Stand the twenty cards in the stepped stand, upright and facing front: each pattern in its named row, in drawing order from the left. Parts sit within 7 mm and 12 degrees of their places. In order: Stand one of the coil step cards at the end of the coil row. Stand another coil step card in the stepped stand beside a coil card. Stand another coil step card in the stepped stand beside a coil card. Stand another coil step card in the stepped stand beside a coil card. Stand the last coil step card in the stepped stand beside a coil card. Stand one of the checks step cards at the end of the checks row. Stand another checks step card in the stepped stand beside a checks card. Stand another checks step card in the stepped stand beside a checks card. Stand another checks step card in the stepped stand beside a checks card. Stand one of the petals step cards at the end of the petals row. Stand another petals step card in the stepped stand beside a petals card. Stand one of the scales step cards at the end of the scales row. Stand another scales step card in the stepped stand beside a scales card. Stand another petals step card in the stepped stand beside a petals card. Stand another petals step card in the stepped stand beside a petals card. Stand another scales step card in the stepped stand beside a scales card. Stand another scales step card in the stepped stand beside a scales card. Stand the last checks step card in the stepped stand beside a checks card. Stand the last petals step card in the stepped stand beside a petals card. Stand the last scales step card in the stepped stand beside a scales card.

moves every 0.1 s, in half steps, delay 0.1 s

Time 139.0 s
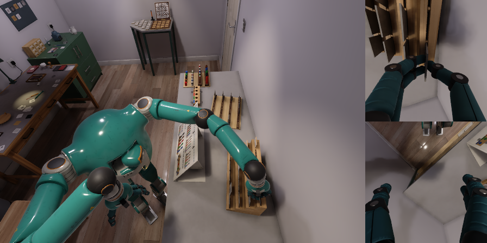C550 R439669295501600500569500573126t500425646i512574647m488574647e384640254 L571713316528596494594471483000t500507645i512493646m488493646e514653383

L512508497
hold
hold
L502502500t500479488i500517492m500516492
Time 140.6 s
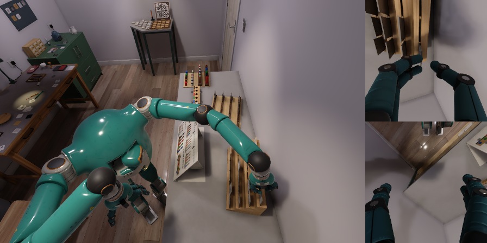C550 R439669295501600500569500573126t500425646i512574647m488574647e384640254 L572701320529596494594471483014t500516645i512486646m488485647e515647387

L492502604502502502500e517478613
L492512606502502504500
L490518606
L492516604
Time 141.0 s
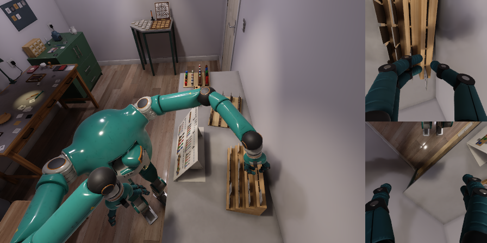C550 R439670295501600500569500573126t500425646i512574647m488574647e384641254 L571701343527596494594472482014t500516645i512486646m488485647e519643412

L492520604502502504500
L492526602
L492528602502502504500
L492528604
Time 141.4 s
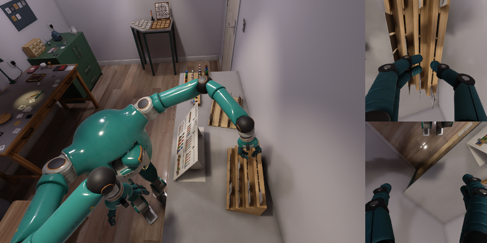C550 R439669295501600500569500573126t500425646i512574647m488574647e384640254 L569705365526596494595474481014t500516645i512486646m488485647e517643434

L492528602502502504500
L492528602
L492528602502502504500
L492528602
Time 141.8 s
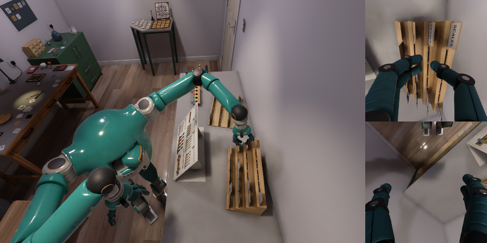C550 R439669295501600500569500573126t500425646i512574647m488574647e384640254 L567711388523597495595476479014t500516645i512486646m488485647e510643451

L492526602
L492524602500502502500
L492524602502502504500
L494524604502502504500
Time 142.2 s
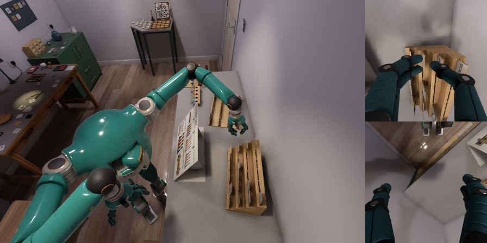C550 R439669295501600500569500573126t500425646i512574647m488574647e384640254 L566717410521598495595478478014t500516645i512486646m488485647e501643465

L494524604
L492524604
L492524602502502502500
L492526602e471500524
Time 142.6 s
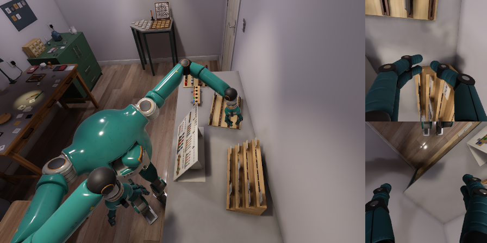C550 R439669295501600500569500573126t500425646i512574647m488574647e384640254 L564722433519598495595480477014t500516645i512486646m488485647e492641473

L492532600500500502500
L495538590500500502500
L494544578
L497542550
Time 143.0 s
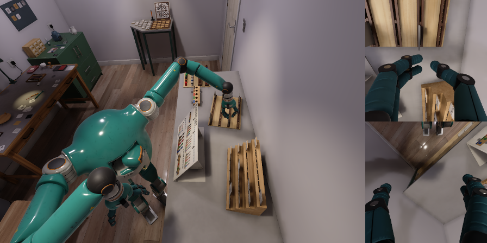C550 R439669295501600500569500573126t500425646i512574647m488574647e384640254 L563729455518598495595482476014t500516645i512486646m488485647e487640477

L499534524
L500520508
hold
hold
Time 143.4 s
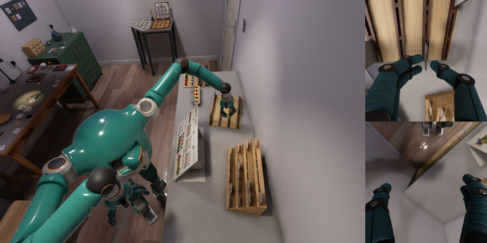C550 R439669295501600500569500573126t500425646i512574647m488574647e384640254 L562736462517598496595482476014t500516645i512486646m488485647e488641477

hold
L502522498
L506540496t500497500i500503500m500504500
L508540496t500496500i500504500m500505500
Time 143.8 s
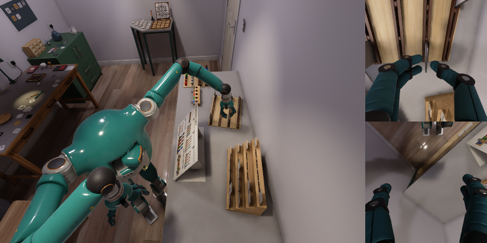C550 R439669295501600500569500573126t500425646i512574647m488574647e384640254 L562740462517598496595482476014t500516645i512486646m488485647e489641476

L506528498m500505500
L502514500t500496501i500504501m500505500
Lt500496501i500504501m500505500
L500500500t500495500i500505500m500506500
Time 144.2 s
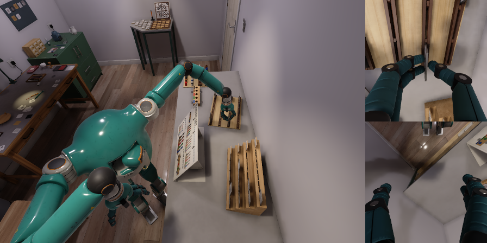C550 R439669295501600500569500573126t500425646i512574647m488574647e384640254 L563744461517598496595482476004t500512646i512490647m488491647e493643474

Lt500494500i500506500
L500498500t500489495i500508496m500508496
L498486500t500479488i500516492m500516491
L498468498t500471480i500522486m500523486
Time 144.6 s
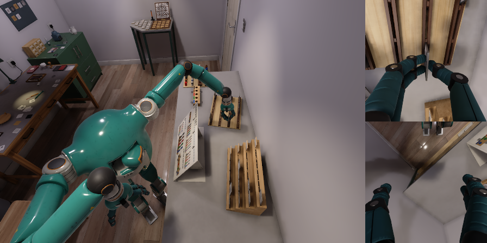C550 R439669295501600500569500573126t500425646i512574647m488574647e384640254 L563744461517598496595482476000t500509646i512493647m488493647e493643474

L499448488t500473482
L500436472t500472482i500523487m500524487
L503440442t500473483
L507450414i500523488
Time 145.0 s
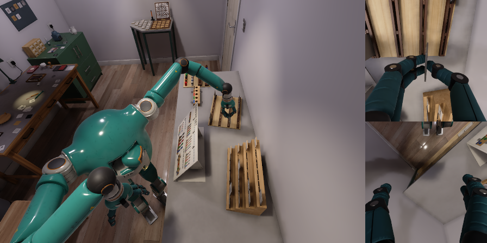C550 R439669295501600500569500573126t500425646i512574647m488574647e384640254 L563732457518598496595482476000t500507645i512493646m488494646e488641476

L508458400
L508462396500498498500
L508464394
L508464394498498498500
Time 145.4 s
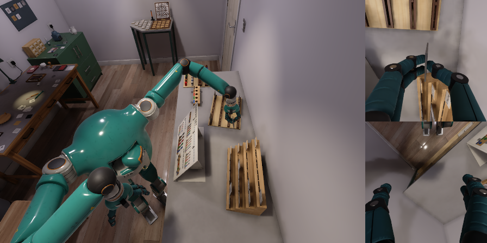C550 R439669295501600500569500573126t500425646i512574647m488574647e384640254 L565723435519598496595481477000t500507645i512493646m488494646e492641474

L508466394498500498500
L508466394498500496500
L508468394498498496500
L508468394e541500444
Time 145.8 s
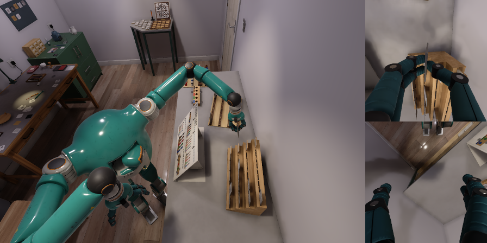C550 R439669295501600500569500573126t500425646i512574647m488574647e384640254 L566716412521598495595478478000t500507645i512493646m488494646e500642466

L508466394498498498500e542496438
L508464394498498496500e540494434
L506474396500498496500
L508468392
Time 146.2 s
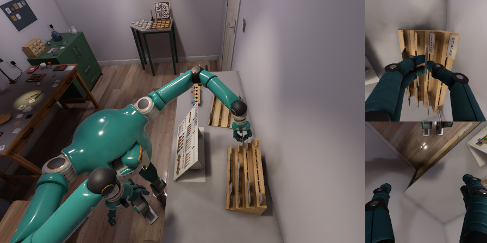C550 R439670295500600500569500573126t500425646i512574647m488574647e384640254 L568709389523597495595476479000t500507645i512493646m488494646e509642453

L508476392500500498500
L508478390498498496500
L508482392498498496500
L508484390
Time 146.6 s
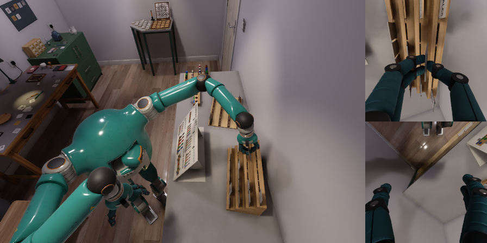C550 R439669295501600500569500573126t500425646i512574647m488574647e384640254 L570703365526596495595474481000t500507645i512493646m488494646e516642435

L508488390500500496500
L508494392
L508506400498498496500
L507518414
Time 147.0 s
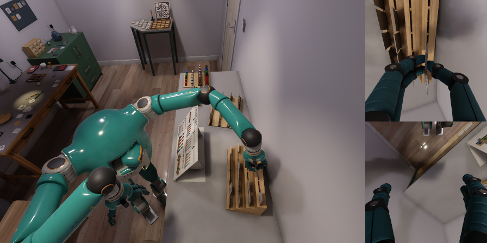C550 R439669295501600500569500573126t500425646i512574647m488574647e384640254 L572701341527596495594472481000t500507645i512493646m488494646e519644413

L505528446
L501532476e500510474
L500522494m500525486
hold
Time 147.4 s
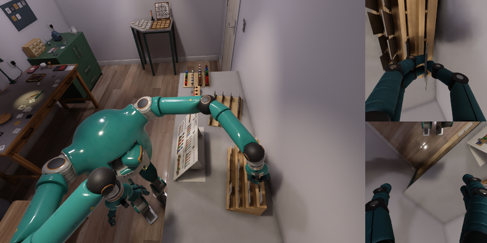C550 R439669295501600500569500573126t500425646i512574647m488574647e384640254 L572707331528596495594471482000t500507645i512493646m488494646e519647399

hold
hold
L500506502
L500510502
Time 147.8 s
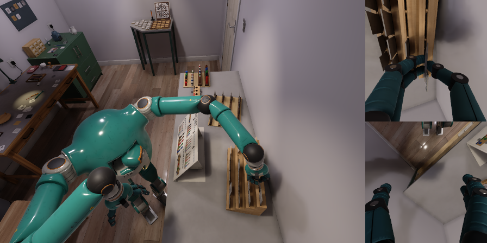C550 R439669295501600500569500573126t500425646i512574647m488574647e384640254 L572708331529596494594471482000t500507645i512493646m488494646e519647400

L498514502
L498516500
L500518500
L502516500
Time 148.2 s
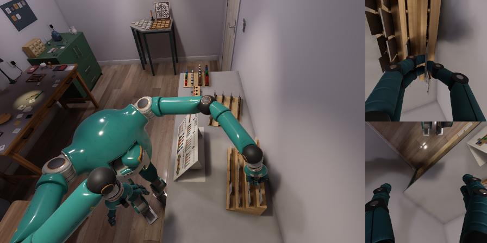C550 R439669295501600500569500573126t500425646i512574647m488574647e384640254 L572711331529596494594471482000t500507645i512493646m488494646e519648400

L508510498
L514506497
L518510497
L518516497
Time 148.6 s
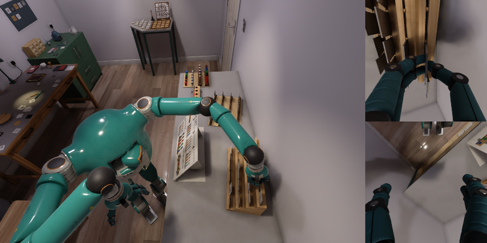C550 R439669295501600500569500573126t500425646i512574647m488574647e384640254 L574712331528596494594471482000t500507645i512493646m488494646e519650399

L514510499
hold
L502502500
hold
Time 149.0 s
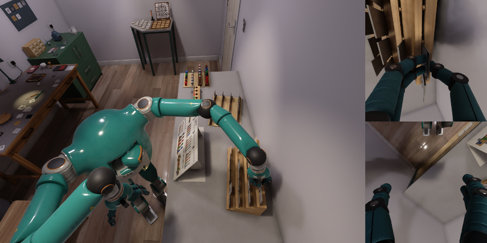C550 R439669295501600500569500573126t500425646i512574647m488574647e384640254 L576714330528596494594471482000t500508645i512494646m488494646e519651397

Lt500479488i500517492m500519490
L502504500t500492497i500506498m500507498
Lt500501500i500499500m500499500
L502504500t500502500i500498500m500498500
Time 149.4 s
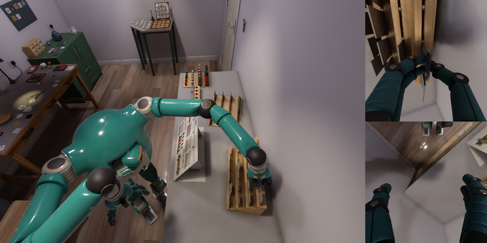C550 R439669295501600500569500573126t500425646i512574647m488574647e384640254 L576714330528596494594471482000t500509646i512494646m488494646e519651397

Lt500502499i500496500m500496500
L500500500t500503499i500495500m500496500
L500490500t500506499i500493500m500493500
L500476500t500504500i500495500
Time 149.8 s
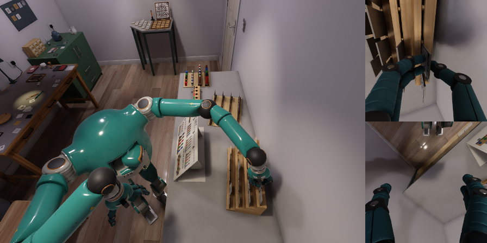C550 R439669295501600500569500573126t500425646i512574647m488574647e384640254 L576714330529596494594471482006t500513645i512489646m488490646e519652397

L498462502
L500446508
L499438520
L499452548
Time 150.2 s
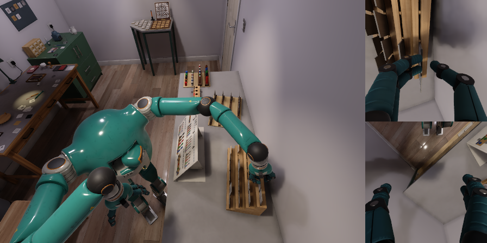C550 R439669295501600500569500573126t500425646i512574647m488574647e384640254 L576705332529596494594471482013t500516645i512485646m488485646e518648397

L500474576
L500494598
L500504608500502500500
L500508610
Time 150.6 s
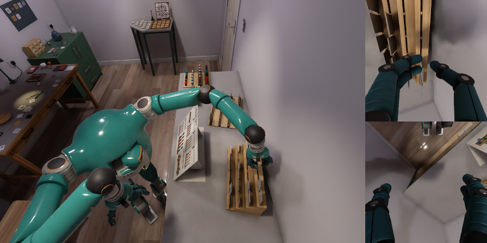C550 R439669295501600500569500573126t500425646i512574647m488574647e384640254 L576700349529596494594470482014t500516645i512485646m488485646e519643413

L500510610
L500514610
L500518610500502500500
L500520608
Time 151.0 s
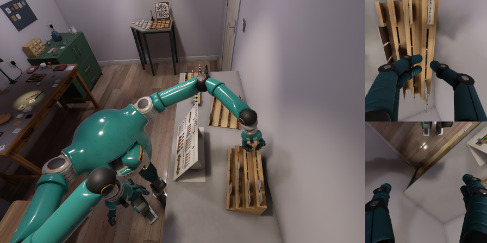C550 R439669295501600500569500573126t500425646i512574647m488574647e384640254 L576702373529595494594470481014t500516645i512485646m488485646e516643436

L500522608
L500524608500500498500
L500526608
L500526606
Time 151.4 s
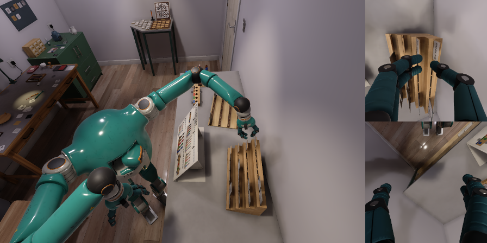C550 R439669295501600500569500573126t500425646i512574647m488574647e384640254 L576707397530595493593469480014t500516645i512485646m488485646e509643454

L500526606500502500500
L500526606
L500526606
L500526608500500498500
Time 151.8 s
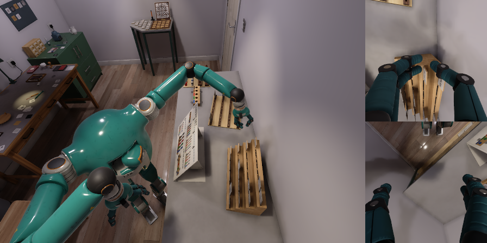C550 R439669295501600500569500573126t500425646i512574647m488574647e384640254 L576713421530595493593469479014t500516645i512485646m488485646e500642466

L500524608500502498500
L500520610e466500530
L500518608
L500518606500500498500
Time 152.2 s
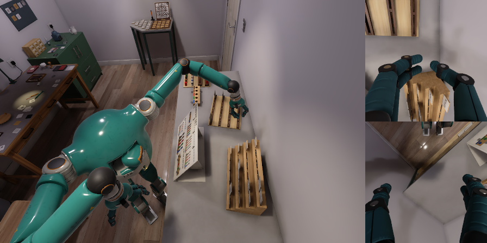C550 R439669295501600500569500573126t500425646i512574647m488574647e384640254 L576718445531595493592468479014t500516645i512485646m488485646e491641474

L500516610
L500516610500502498500
L500516610
L502518608
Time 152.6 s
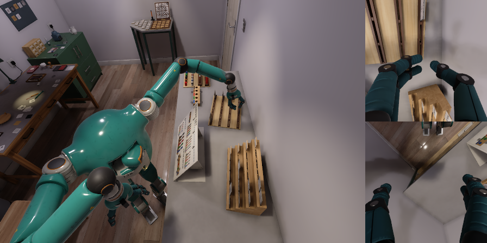C550 R439669295501600500569500573126t500425646i512574647m488574647e384640254 L576721469532594492592467478014t500516645i512485646m488485646e487641478

L502524604
L500536596
L501542584
L503540554500502498500
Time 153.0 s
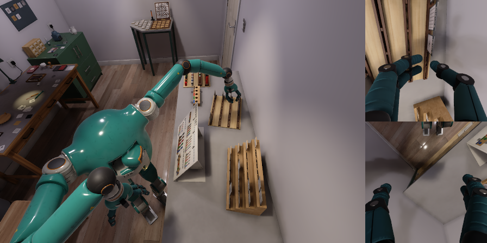C550 R439669295501600500569500573126t500425646i512574647m488574647e384640254 L576728491532595492592467478014t500516645i512485646m488485646e490643476

L502534526
L500522508
L500508502
hold
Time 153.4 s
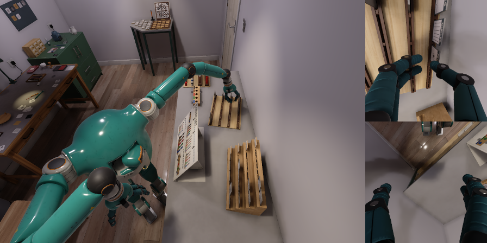C550 R439669295501600500569500573126t500425646i512574647m488574647e384640254 L576734496532594492591467477014t500516645i512485646m488485646e496646472

hold
B499501500
B496504500
B490511500
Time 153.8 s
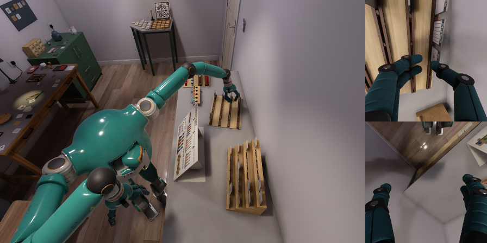C550 R439669295501600500569500573126t500425646i512574647m488574647e384640254 L576734497532594492592467477014t500516645i512485646m488485646e496647472

B484520500
L500504506500500500500 B478526499
B475530499
B474531499
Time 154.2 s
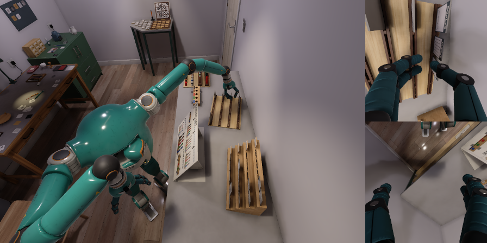C550 R440669307501600500569500573126t500425646i512574647m488574647e384640264 L577734508532594492591467477014t500516645i512485646m488485646e497646481

B475530500
B479526500
B484519499
B490511499
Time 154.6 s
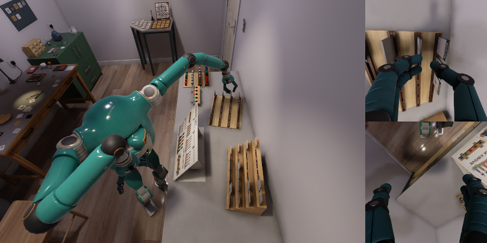C550 R440669324501600500569500573126t500425646i512574647m488574647e385640281 L578734525532594492591467477014t500516645i512485646m488485646e498646498

hold
hold
hold
hold
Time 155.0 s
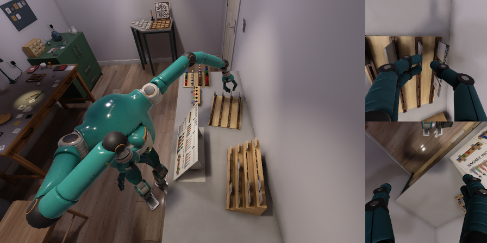C550 R440669325501600500569500573126t500425646i512574647m488574647e385640285 L578734526532594492591467477014t500516645i512485646m488485646e498646502

hold
hold
hold
hold
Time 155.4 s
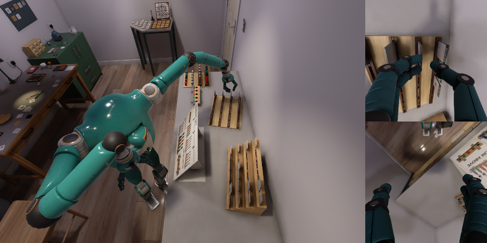C550 R440669325501600500569500573126t500425646i512574647m488574647e385640285 L578734526532594492591467477014t500516645i512485646m488485646e498646502

hold
hold
L498520500
L496538500
L498538498
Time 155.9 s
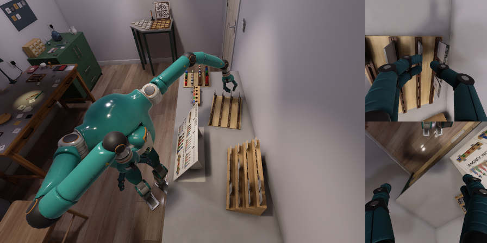C550 R440669325501600500569500573126t500425646i512574647m488574647e385640285 L578735526532594492591467477014t500516645i512485646m488485646e499647501

L502530500t500496500i500504500m500504500
L506526498t500495500m500505500e515520491
L506524498t500495500i500504500e510520495
L502516500t500495500i500505500m500505500
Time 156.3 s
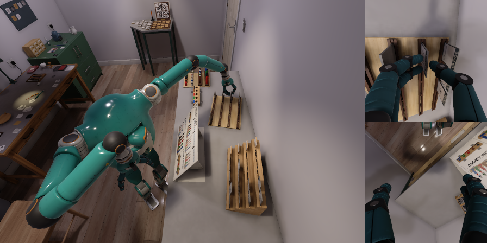C550 R440669325501600500569500573126t500425646i512574647m488574647e385640285 L578743526532594492591467477009t500513645i512488646m488487647e502651498

L502504500t500495500m500505500
Lt500495500i500505500m500505500
Lt500499500i500501500m500501500
L500498500t500489494i500508496m500509496
